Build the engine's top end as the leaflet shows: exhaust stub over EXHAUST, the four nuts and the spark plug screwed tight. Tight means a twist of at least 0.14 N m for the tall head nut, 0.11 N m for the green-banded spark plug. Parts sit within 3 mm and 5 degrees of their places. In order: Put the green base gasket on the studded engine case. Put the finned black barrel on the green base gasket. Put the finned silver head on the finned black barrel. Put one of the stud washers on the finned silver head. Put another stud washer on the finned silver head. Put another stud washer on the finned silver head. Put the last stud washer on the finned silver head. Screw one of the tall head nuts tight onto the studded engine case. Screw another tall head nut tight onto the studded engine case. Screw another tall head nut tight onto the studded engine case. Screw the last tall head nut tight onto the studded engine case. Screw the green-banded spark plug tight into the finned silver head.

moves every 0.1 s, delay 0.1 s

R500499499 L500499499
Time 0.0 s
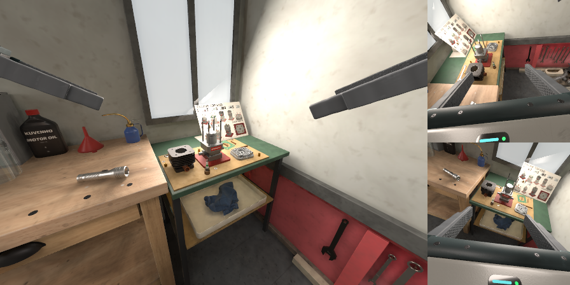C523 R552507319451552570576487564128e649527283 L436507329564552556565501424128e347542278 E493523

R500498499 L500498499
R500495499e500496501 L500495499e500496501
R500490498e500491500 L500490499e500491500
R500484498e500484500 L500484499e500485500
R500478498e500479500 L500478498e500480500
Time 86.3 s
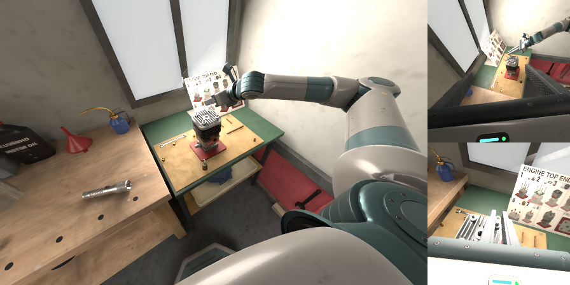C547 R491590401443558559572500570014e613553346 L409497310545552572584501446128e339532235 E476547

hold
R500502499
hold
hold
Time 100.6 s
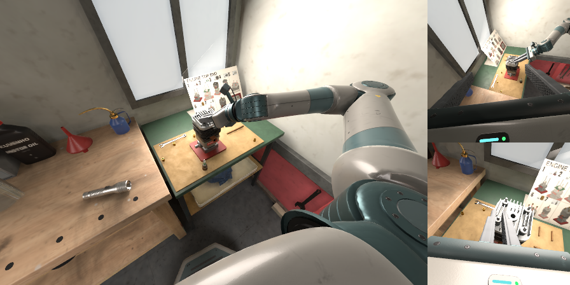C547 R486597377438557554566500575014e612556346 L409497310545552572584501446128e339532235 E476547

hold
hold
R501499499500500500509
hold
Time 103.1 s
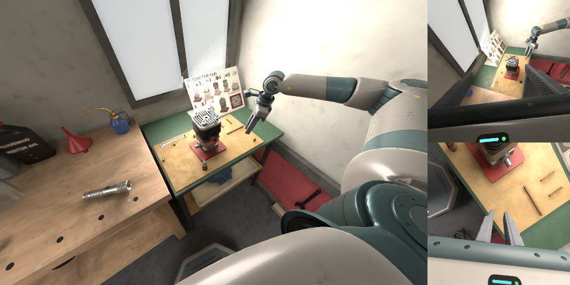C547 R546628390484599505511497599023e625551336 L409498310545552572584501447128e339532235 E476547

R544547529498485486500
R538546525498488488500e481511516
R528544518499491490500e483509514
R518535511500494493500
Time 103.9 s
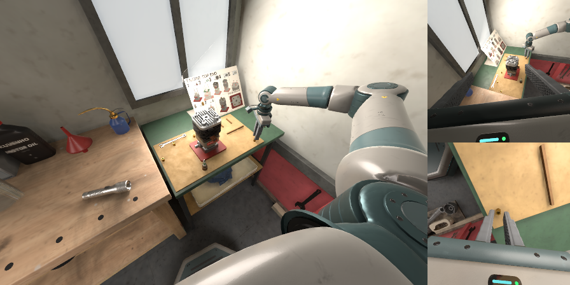C547 R561649401500600500493500600023e618555342 L409497310545553572584501446128e339532235 E476547

hold
hold
R500499499500498500500
R499500499500497500500
R499500498500496500500
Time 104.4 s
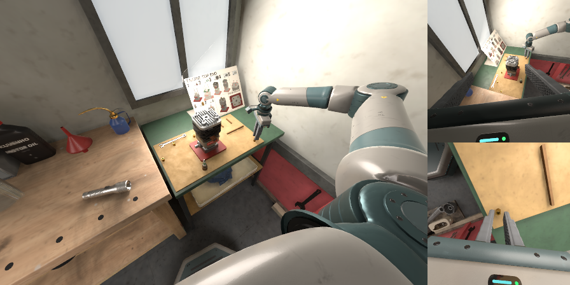C547 R561649401500600500492500600023e618555342 L409497310545553572584501446128e339532235 E476547

R499501498500495501500
R500501498500495501500
R500501499500495500500
R500501499500495500500
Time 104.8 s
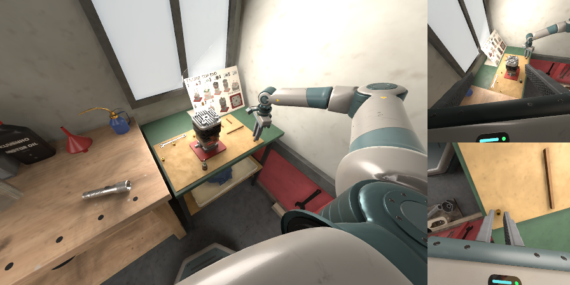C547 R561650400500600500487500599023e618555342 L409497310545553572584501446128e339532235 E476547

R499502498500496500500
R499504498500497500500
R500505498
R500506499
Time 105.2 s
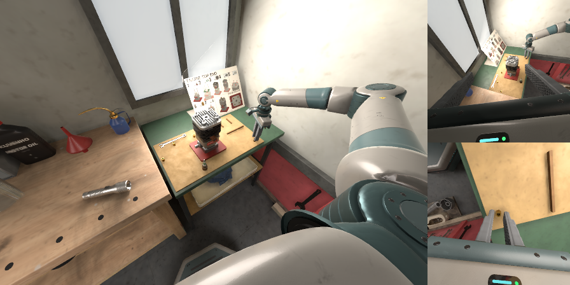C547 R560651400500600500483500599023e617556342 L409497310545553572584501446128e339532235 E476547

R500506499
R500506499
R500506499
R500506499
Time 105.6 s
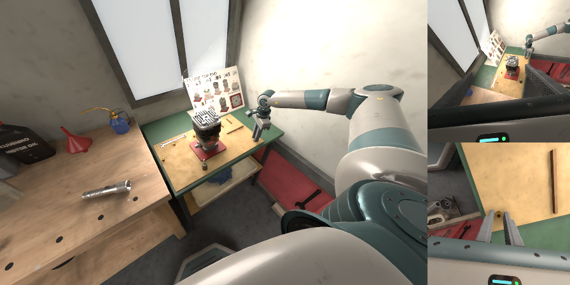C547 R561653400500600500483500598023e617557343 L409497310545553572584501446128e339532235 E476547

R500506499
hold
hold
hold
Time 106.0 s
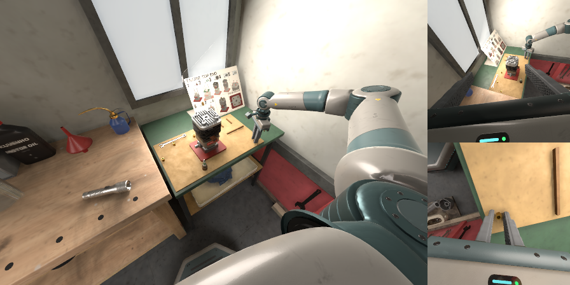C547 R561655400500600500483500598023e617558343 L409497310545553572584501446128e339532235 E476547

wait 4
R500498499
hold
hold
R500499499501500500483
hold
hold
hold
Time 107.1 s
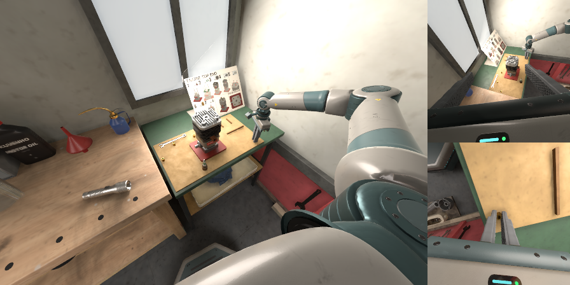C547 R561655400500600500483500598012e617557343 L409497310545553572584501446128e339532235 E476547

R499491499500499500500
R497477499500498500500
R490461498500493500500
R480448496500486500500
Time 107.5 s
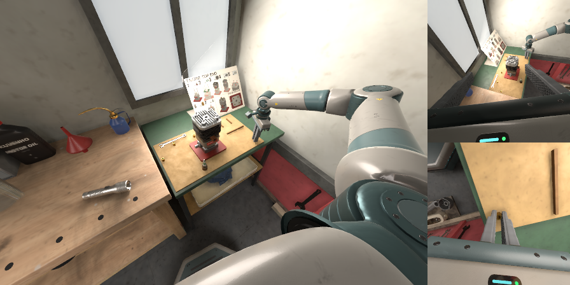C547 R560651400500600501481499598012e618556342 L409497310545553572584501446128e339532235 E476547

R470442495500479500500
R463439495499475500500e483478512
R460438495499473500500
R459438495499472500500
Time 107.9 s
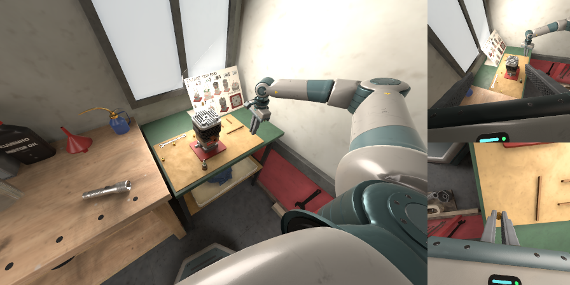C547 R552636399499600501463499593012e616551344 L409497310545553572584501446128e339532235 E476547

R459438494500471500500
R458439494500471499500
R456440494500470500500
R454442494500470500500e464473518
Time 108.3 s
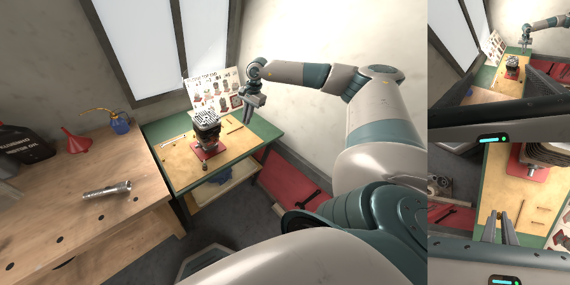C547 R537614398500600500432499574012e606543350 L409498310545552572584501446128e339532235 E476547

R451445493500470500500
R448449493500469500500
R443454492500468500500
R439461492500468500500
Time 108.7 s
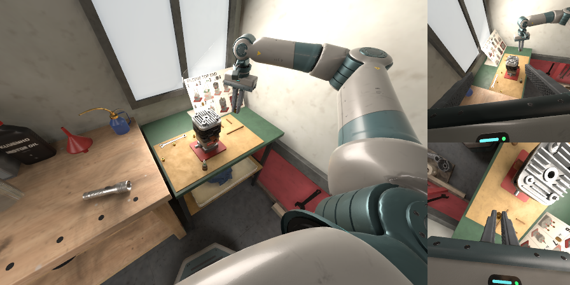C547 R521596396499600500411499546012e594534355 L409498310545553572585501447128e339532235 E476547

R434471492500468500500
R431481492500469500500
R429490491500470500500e436491514
R429496491500471500500
